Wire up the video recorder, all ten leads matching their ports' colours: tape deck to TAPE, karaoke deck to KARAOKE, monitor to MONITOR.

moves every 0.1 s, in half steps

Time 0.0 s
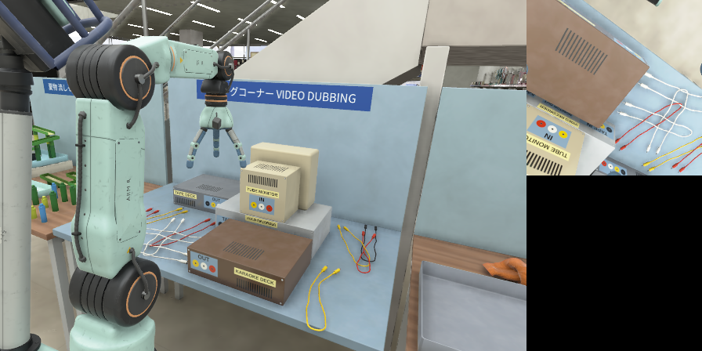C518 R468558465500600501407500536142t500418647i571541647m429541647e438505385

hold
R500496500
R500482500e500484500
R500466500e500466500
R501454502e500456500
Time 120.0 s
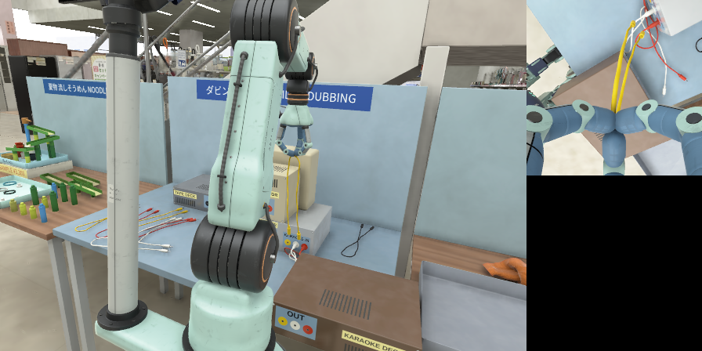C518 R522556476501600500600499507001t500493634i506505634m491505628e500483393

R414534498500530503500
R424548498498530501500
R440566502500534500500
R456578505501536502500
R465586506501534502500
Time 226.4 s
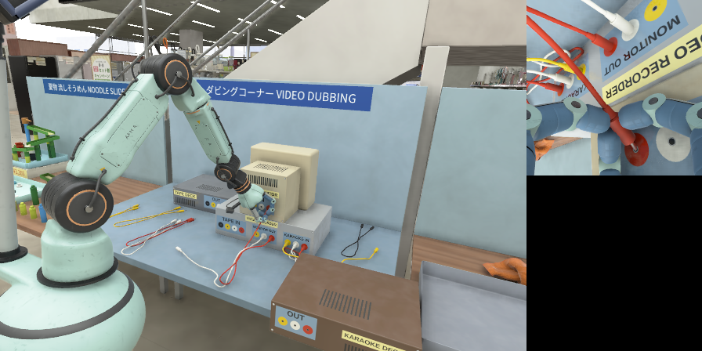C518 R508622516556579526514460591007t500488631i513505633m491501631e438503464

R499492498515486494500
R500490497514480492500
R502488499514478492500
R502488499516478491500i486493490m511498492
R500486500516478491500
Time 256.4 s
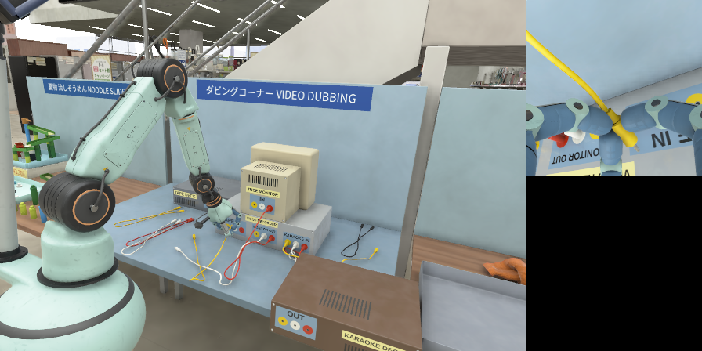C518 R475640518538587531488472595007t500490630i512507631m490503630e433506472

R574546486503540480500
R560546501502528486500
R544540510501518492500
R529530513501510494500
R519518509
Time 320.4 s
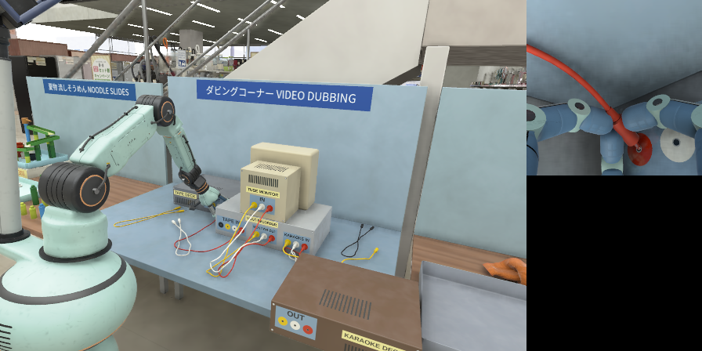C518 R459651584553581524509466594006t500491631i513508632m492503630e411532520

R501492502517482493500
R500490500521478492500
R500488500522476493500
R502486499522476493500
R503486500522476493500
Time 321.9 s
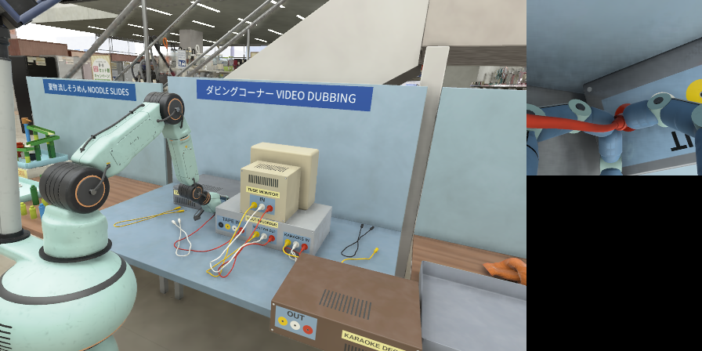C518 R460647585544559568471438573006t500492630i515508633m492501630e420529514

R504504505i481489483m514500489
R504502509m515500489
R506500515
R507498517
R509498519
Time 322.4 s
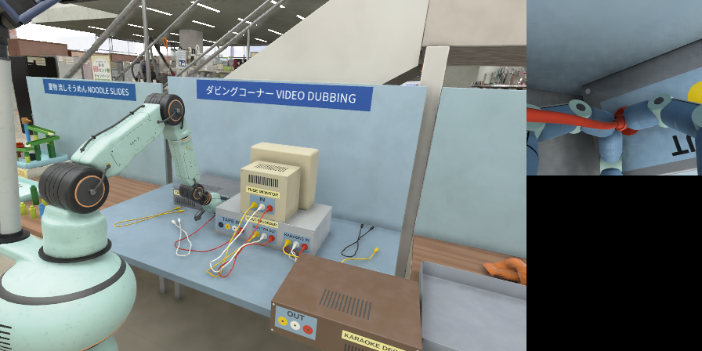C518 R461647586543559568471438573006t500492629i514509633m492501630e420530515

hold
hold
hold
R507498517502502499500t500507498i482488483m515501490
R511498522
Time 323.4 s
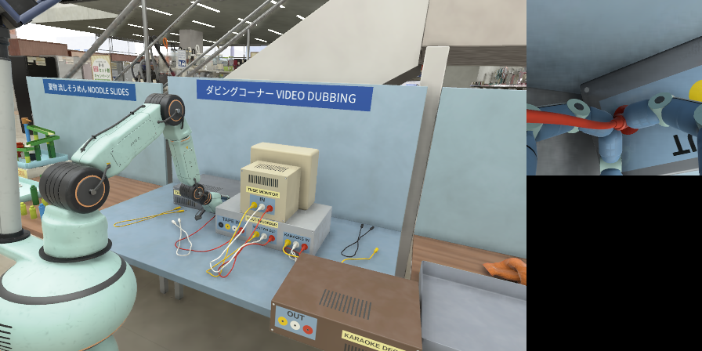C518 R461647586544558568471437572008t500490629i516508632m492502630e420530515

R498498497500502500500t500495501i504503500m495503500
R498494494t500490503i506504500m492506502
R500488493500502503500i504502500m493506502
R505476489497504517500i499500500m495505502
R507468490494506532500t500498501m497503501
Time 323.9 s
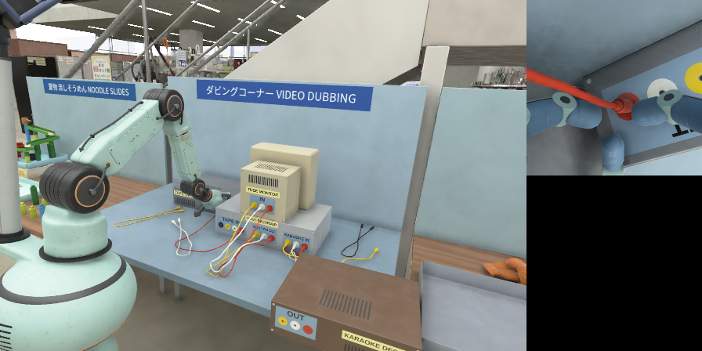C518 R461643584540563566478436574025t500480632i520511632m483508632e420526513

R505468489490508537500
R501470492488508538500m499501501
R498472494488510538500
R497470492481518529500m500501500
R493468490471524518500
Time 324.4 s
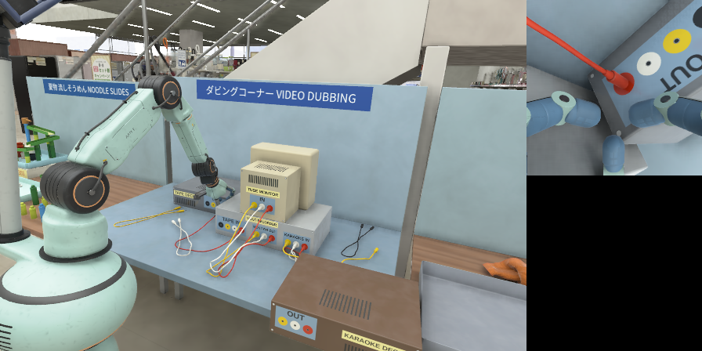C518 R461636582526580555504442582025t500480633i518511632m482510633e420516505

R488470494468526511500
R489474495470524507500i500500501
R496484498481516504500
R499494498
hold
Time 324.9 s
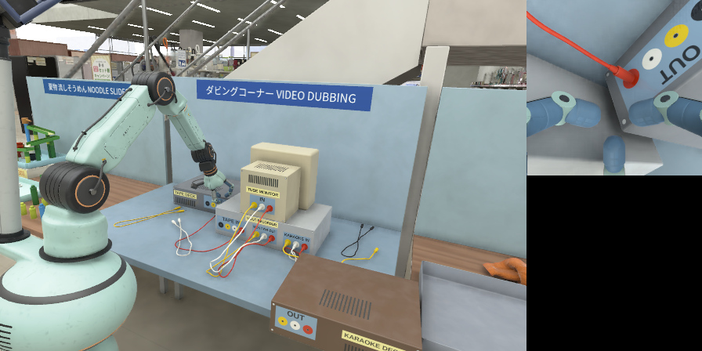C518 R459631580528590533521460589025t500480633i518511633m482510632e415513505

R500500500
hold
hold
R476504495494490499500
R453508490486478498500
R428512486479462498500
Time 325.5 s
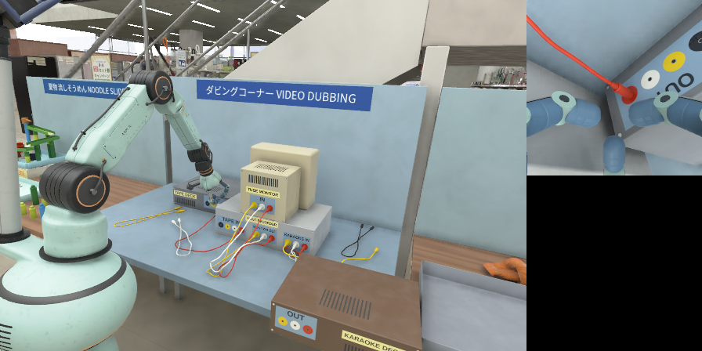C518 R452632578525592530510466594025t500480633i518511633m482510632e413512505

R415514483474450499500
R413512482473442497500
R415512483473440497500
R418512483476438500500
R418512483477438502500
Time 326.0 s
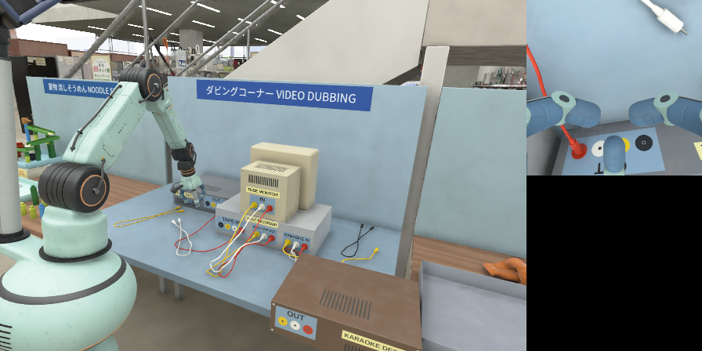C518 R429636573514597518457489590025t500480633i518511633m482510632e406511506

R418512483478438504500
R417516484479436505500
R417526484479436508500
R425538485480442510500
R450550489484458509500
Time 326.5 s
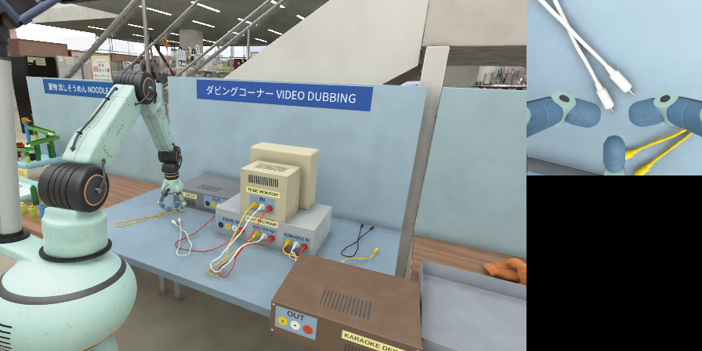C518 R407644568502600503416500554025t500480633i518511633m482510632e399513511

R478552494489476505500
R496532498494490502500
R500512500
hold
hold
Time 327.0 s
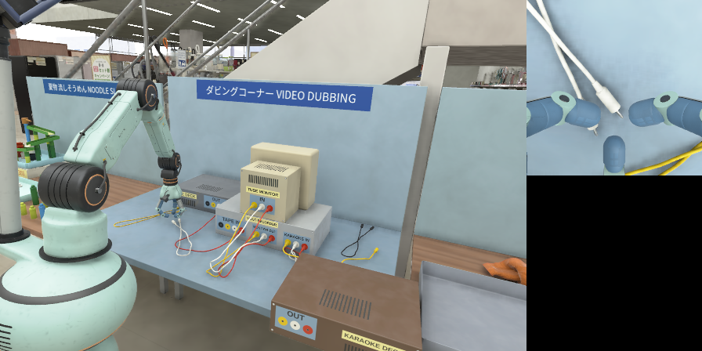C518 R405649568500600500412501548025t500480633i518511633m482510632e398519515

R499512518501516502500
R498524534501528502500
R498528524500520500500
R499526508500508500500
R499522498
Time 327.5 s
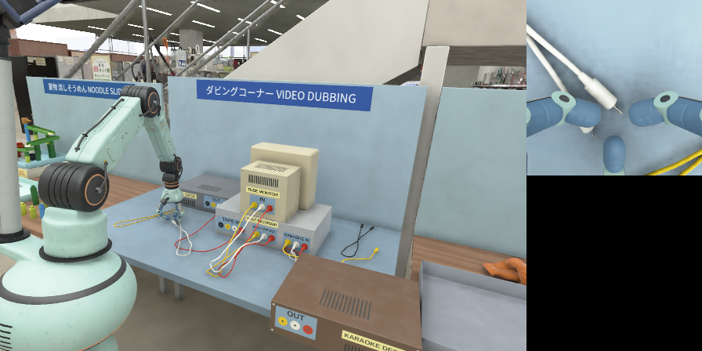C518 R405656572500600500420500560025t500480633i518511633m482510632e399525519

R498516497
R494508495
R487504492
R483502487
R481500484
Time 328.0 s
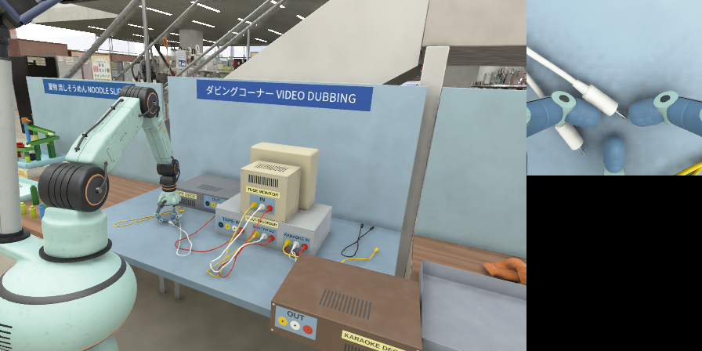C518 R403657570500600500420500560025t500480632i518511633m482510632e398525520

R483500483
R484498485
R491486491
R502474499
R514472499500502500500
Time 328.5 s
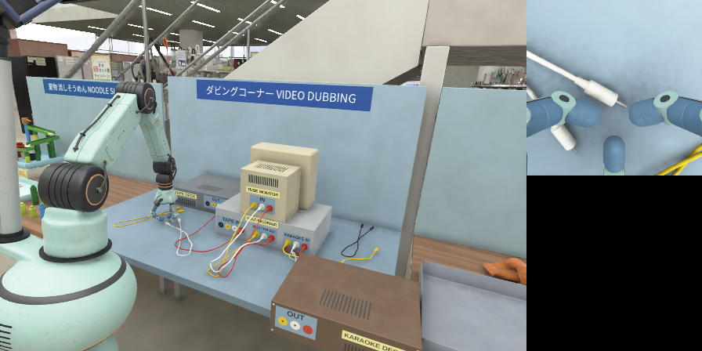C518 R400654568500600500420500560025t500480632i518511633m482510632e396522518

R525478497500504500500
R528480494500504500500
R526480496500504500500
R516488498
hold
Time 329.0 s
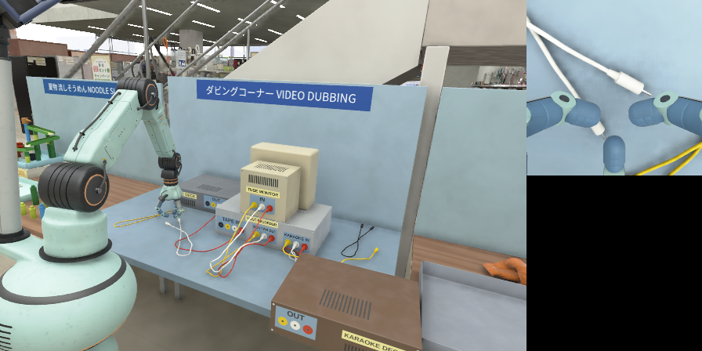C518 R406649567500600500422500562025t500480632i518511633m482510632e399518514

hold
hold
R497506492500490500500
R495510486500478500500
R491512484500474500500
R492512486500474500500
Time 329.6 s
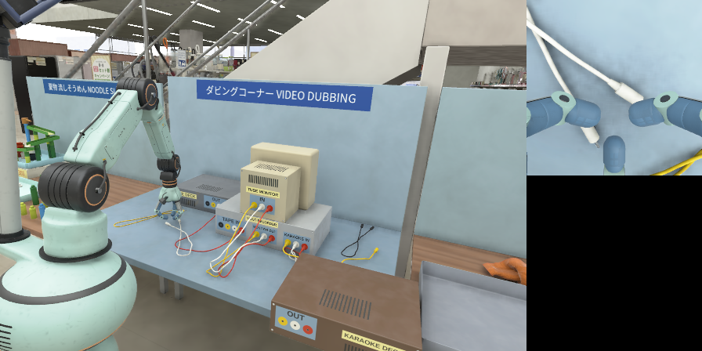C518 R405651564500600500415500552025t500480632i518511633m482510632e399518515

R493514483500474500500
R494514485500474500500
R496520491500484500500
R498528497
R498526501
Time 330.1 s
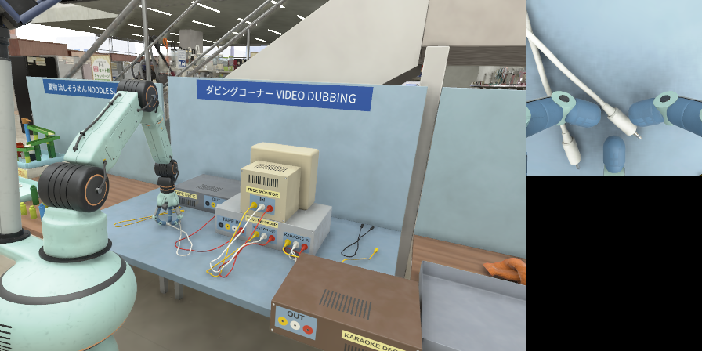C518 R404656561500600500407500536025t500480632i518511633m482510632e399520516

R501518502
R500510500
hold
Rt500504500i496498500m504498500
Rm504498501
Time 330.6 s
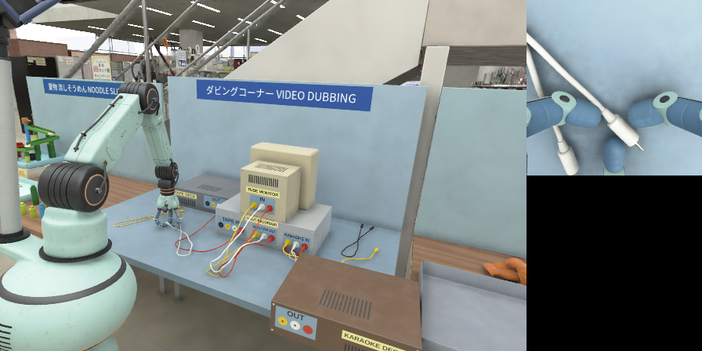C518 R404658562500600500407500537023t500481632i517510632m483510632e399522517

Rt500504501
Rt500503501i496498501m503498501
R500504497t500503501m504498501
Rt500499500i501500500m504498500
Rt500501499i497498498m503498498
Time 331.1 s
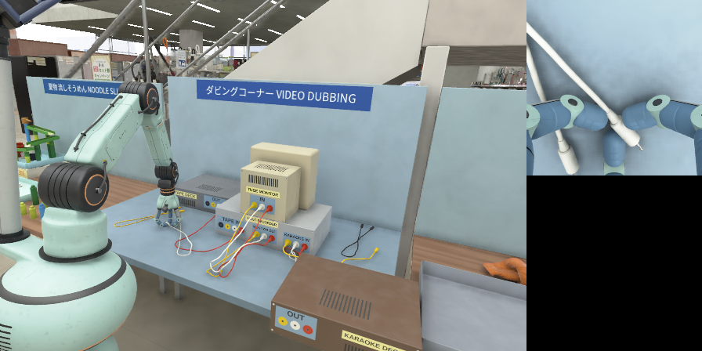C518 R404658562500600500407500537014t500485633i513508633m488507633e399522517

Rt500505497i492495495m507496495
Rt500509495i488493492m511494492
Ri488493492
R500502500
hold
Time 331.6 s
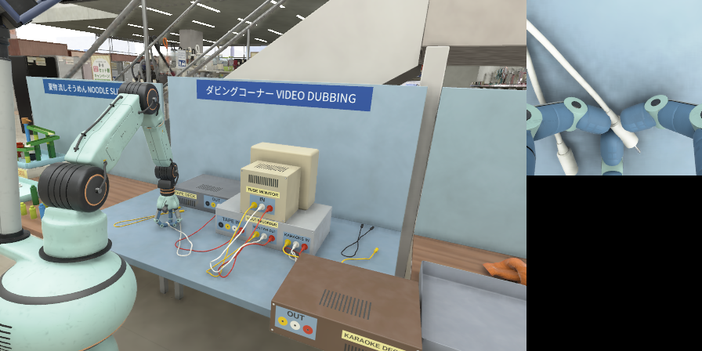C518 R403659562500600500407500537008t500489631i512507631m489504631e399522517

hold
R500492500
R503480500
R506458498504504499500t500506497m510496494
R511440492508512501500i488494493
R532430479516526501500
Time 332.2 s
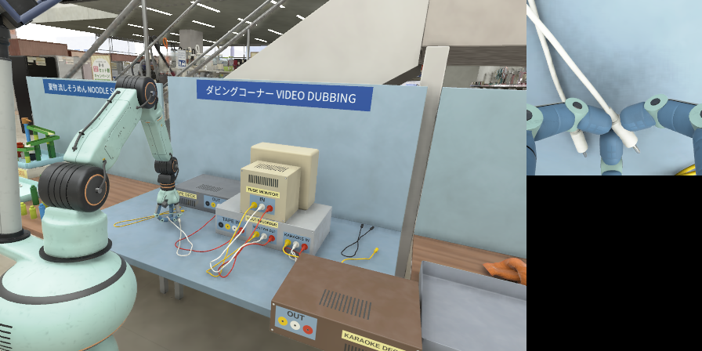C518 R405650561500600503408498540008t500489631i513507631m490503631e399515512

R554430465521538502500
R572450452524550505500
R583472444524558505500
R589488442520560497500
R591496441517560493500i488493492
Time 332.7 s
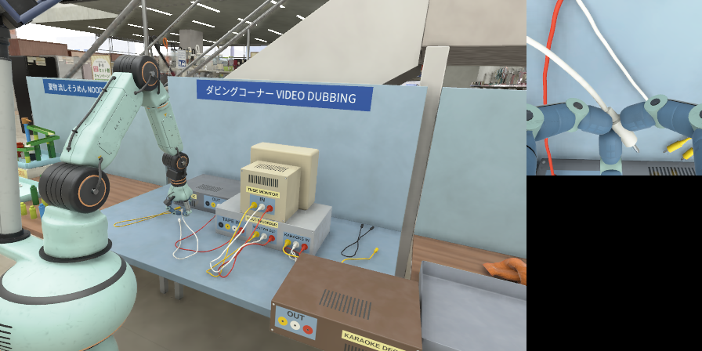C518 R425639549505597524437484576007t500490631i512507632m490502631e407502496

R586500442517560490500
R590502440519562489500
R591504438519560489500
R591506438519558489500
R592508440514556482500
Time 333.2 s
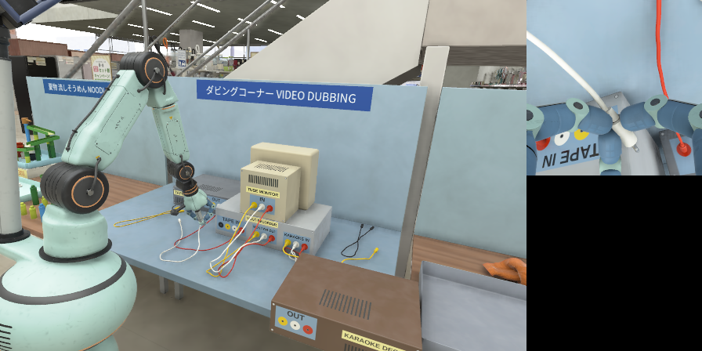C518 R450638533529591531485472595007t500490631i512507632m490502630e415500490

R590514444508552477500
R581530455505544479500
R570546474503534483500m510500494
R548552502503522488500
R527548523501510492500
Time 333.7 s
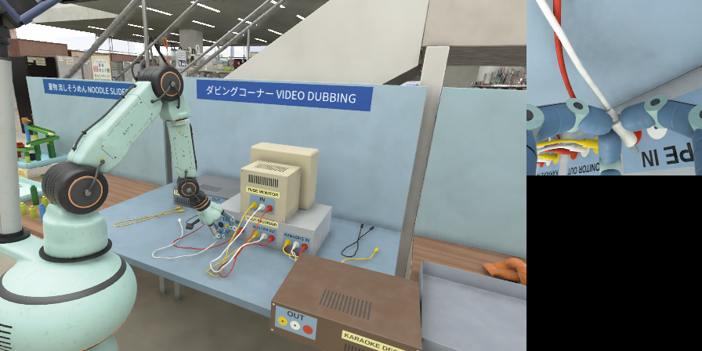C518 R471647524552583521515467593006t500490631i512507632m491502630e425511496

R510536525
R506522518502500499500
hold
hold
hold
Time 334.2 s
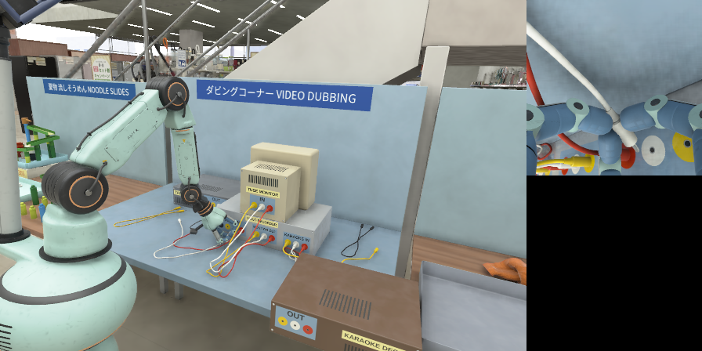C518 R473652528554581521515466593006t500490631i512507632m491502630e427516501

hold
hold
R499502513
R501502522497498500500
R509502523
R515502517
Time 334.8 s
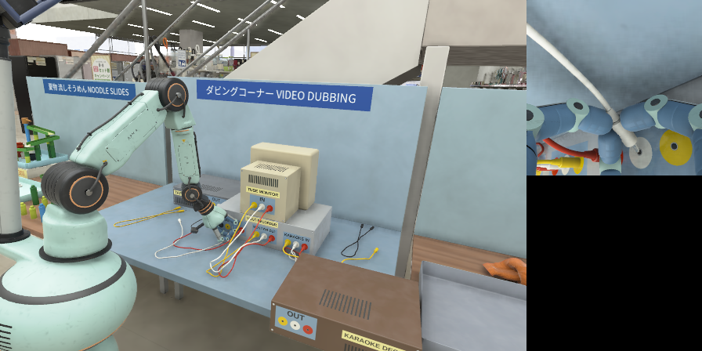C518 R473652531554582521514467593006t500490631i512507632m491502630e426517502

R511502509
Rt500505496i489492492m510501495
hold
hold
R504498502509494496500i488492492
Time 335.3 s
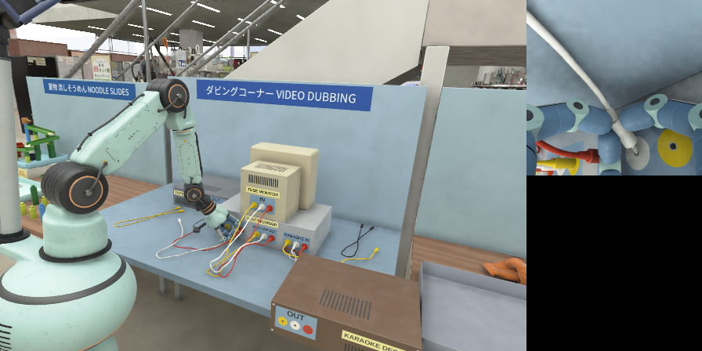C518 R474652532554582521514467593006t500490631i513506632m491501630e427518502

R504496502519486491500
R502492499523476491500
R500488497523470491500
R502484499523466488500t500507496i486494491m510499493
R503482500523464488500
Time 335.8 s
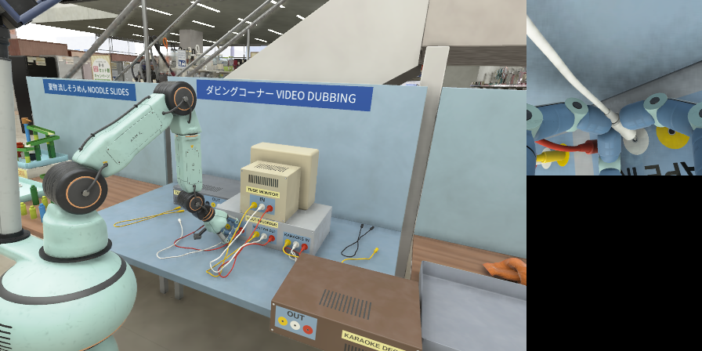C518 R475650532553571546491450586007t500489631i513506632m491500631e434520498

R506482501523464488500
R507482502522468489500
R506488505514480492500
R504494505
hold
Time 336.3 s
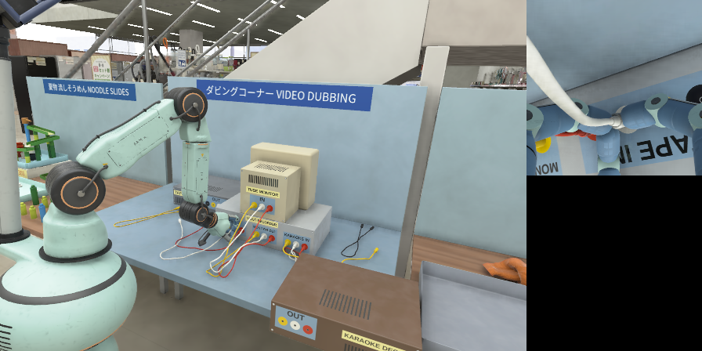C518 R475647532546559566470441575007t500490630i513507633m491500630e443524492

hold
R504498505t500508496i483491489m512499492
R505498506t500510494i481490485m515497489
R505498511t500511493i480489484m515497488
R509498516
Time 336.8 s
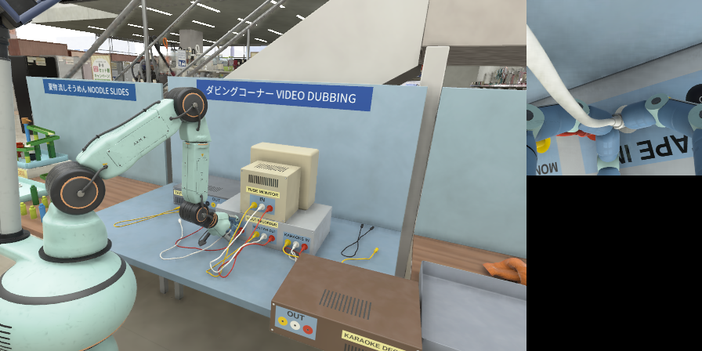C518 R476647532546559566469441575006t500490630i513507633m492499630e443524492

R510498517
R511498519
R510498517
hold
hold
